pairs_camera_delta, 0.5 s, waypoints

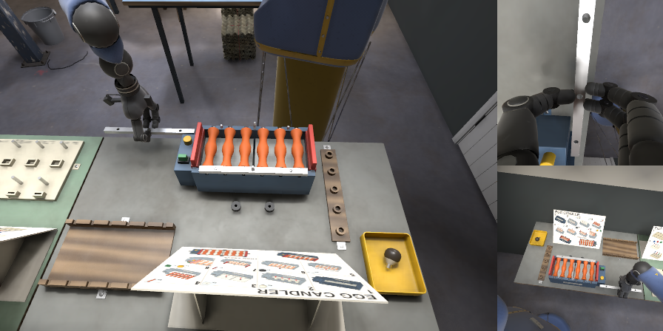R -327 -112 897, 2 56 83, 3 -83 56, 12, tips 0 -19 158, 15 17 159, -15 16 160. Base. Camera 1570, -2 -56 -83

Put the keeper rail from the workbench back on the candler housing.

position x=+41 y=-56 z=-88 rotation rx=+0.4 ry=+0.0 rz=+0.0 grip=-12 thumb thumb_x=+0 thumb_y=+10 thumb_z=-6 index index_x=+0 index_y=-9 index_z=-4 middle middle_x=+0 middle_y=-10 middle_z=-4 | base forward=+0 left=+0 turn_left=+0.0
